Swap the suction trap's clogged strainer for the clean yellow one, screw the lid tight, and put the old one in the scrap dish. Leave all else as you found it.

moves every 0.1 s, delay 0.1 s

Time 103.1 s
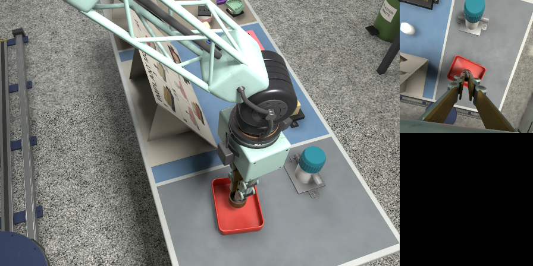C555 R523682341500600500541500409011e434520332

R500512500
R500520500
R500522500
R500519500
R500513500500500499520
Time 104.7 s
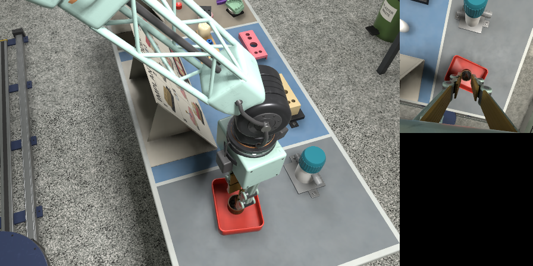C555 R523688341501600500541500409032e436524332

R500455500
R499456500
R500466500
R500478500
R500490500
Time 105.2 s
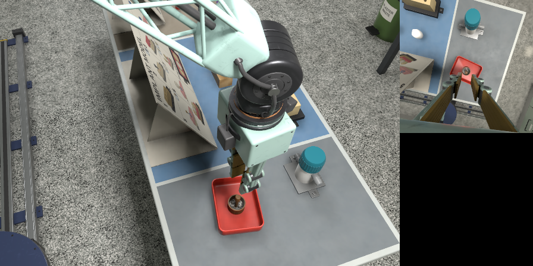C555 R523667341501600500541500409032e427512331

hold
hold
hold
hold
hold
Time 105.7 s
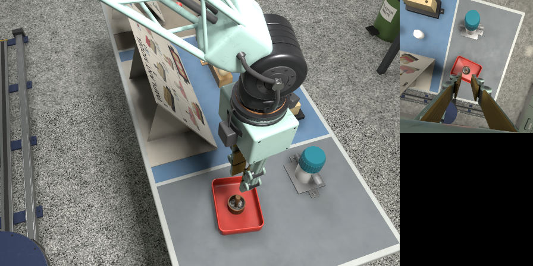C555 R523666341500600500541500409032e427512331

hold
hold
hold
hold
hold
